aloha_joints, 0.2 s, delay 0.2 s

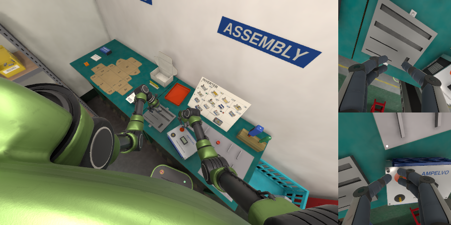R joints -30 17 65 22 -55 143, 505 67 102, -11 -7 -99, -50 -86 12, 12, tips 0 -15 145, 12 14 147, -12 14 146. L joints 20 12 78 39 -101 77, 517 307 149, 0 -1 -100, 5 -100 1, 30, tips 0 24 146, 12 -23 146, -12 -23 146. Torso joints 810. Base. Camera 96 26 1015, 45 17 -87, 36 -93 0
[0.351, 0.214, 1.356, 0.683, -1.761, 1.342, 0.24, 0.000, 0.024, 0.146, 0.012, -0.023, 0.146, -0.012, -0.023, 0.146, -0.531, 0.294, 1.126, 0.388, -0.953, 2.503, 0.09, 0.000, -0.015, 0.145, 0.012, 0.014, 0.147, -0.012, 0.014, 0.146, 0.810, 0.000, 0.000, 0.000]

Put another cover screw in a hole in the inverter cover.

[0.351, 0.214, 1.356, 0.683, -1.761, 1.342, 0.24, 0.000, 0.025, 0.145, 0.012, -0.023, 0.147, -0.012, -0.023, 0.147, -0.413, 0.051, 1.447, 0.451, -1.096, 2.423, 0.09, 0.000, -0.014, 0.145, 0.012, 0.014, 0.147, -0.012, 0.013, 0.146, 0.810, 0.000, 0.000, 0.000]
